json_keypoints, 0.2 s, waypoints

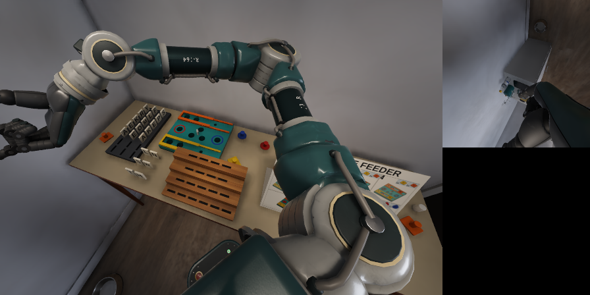R 452 166 514, -5 95 30, -1 30 -95, 72, tips 15 -12 123, 15 105 124, 6 44 75, -10 40 66, -21 39 60. Base. Head -34 54. Camera 114 -44 690, 48 -33 -82, -57 -82 0
{"arm": {"points": [457.9, 51.6, 478.0, 452.4, 152.2, 557.7, 451.1, 179.6, 470.0], "thumb": [15.1, -12.3, 123.0], "index": [15.0, 105.4, 123.6], "middle": [6.2, 43.8, 74.5], "ring": [-10.1, 40.1, 65.9], "little": [-21.1, 38.6, 59.9]}, "base": [0.0, 0.0, 0.000], "head": [-0.602, 0.950]}

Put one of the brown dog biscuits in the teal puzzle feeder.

{"arm": {"points": [452.5, 51.6, 489.5, 512.2, 122.6, 578.3, 477.1, 175.6, 512.2], "thumb": [14.9, -11.9, 123.1], "index": [15.4, 105.6, 124.2], "middle": [6.3, 43.7, 75.1], "ring": [-9.5, 39.7, 66.6], "little": [-20.6, 38.5, 60.6]}, "base": [-0.2, -0.1, 0.000], "head": [-0.600, 0.951]}
